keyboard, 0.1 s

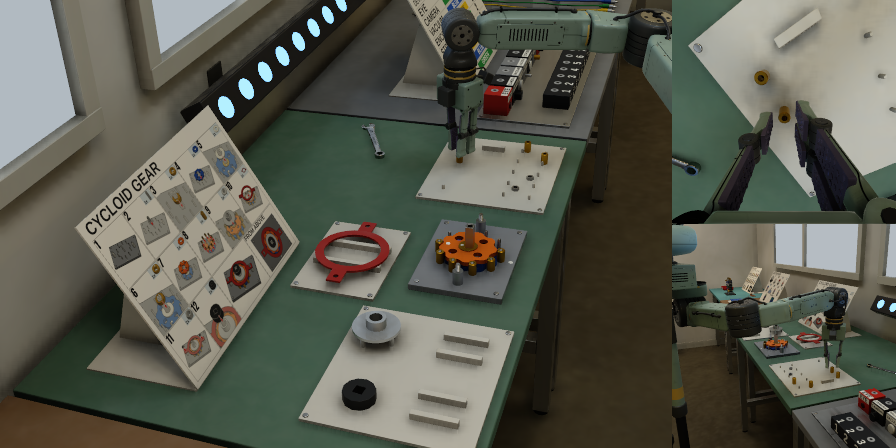R 204 870 1737, 0 100 0, 60 0 -80, 25. Base. Camera 912, -3 52 86, 100 6 0

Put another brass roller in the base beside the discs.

> f3
